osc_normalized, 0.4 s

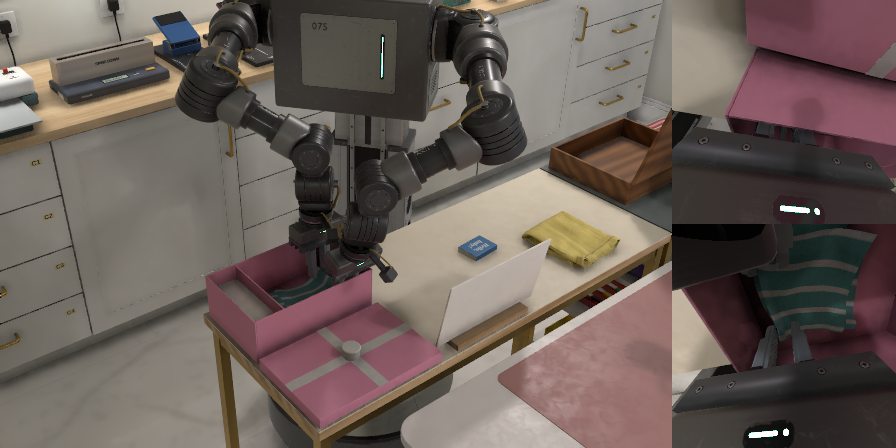R 435 16 49, 1 2 -100, 79 -61 0, 20. L 487 81 55, -23 -29 -93, 79 -61 0, 20. Base. Camera 1776 441 1053, -81 -23 -54, -27 96 -1

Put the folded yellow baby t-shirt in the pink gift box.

[-0.016, 0.010, 0.212, 0.000, 0.000, 0.000, 0.64, -0.013, 0.019, 0.226, 0.000, 0.000, 0.000, 0.64, 0.000, 0.000, 0.000]
